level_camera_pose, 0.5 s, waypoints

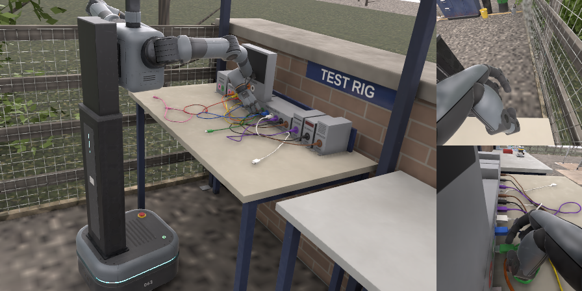R 253 689 1967, 51 85 12, 16 4 -99, 2, tips 11 33 108, 25 57 111, 6 45 63, -14 44 56. L -432 580 2243, -25 88 40, 64 -16 75, 18, tips 17 -22 108, 26 -70 109, 6 -44 75, -13 -40 67. Base. Camera 1568, 3 41 91, 100 -7 0
R563672742551585512516504401002t500500500i500500500m500500500r500500500 L392645811475588540564484575018t500500500i500500500m500500500r500500500 B500500500

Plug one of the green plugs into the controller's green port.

R564671741551585511515504401000t507513494i499486491m500500499r500500499 L392645811474588540565485575018i501500500
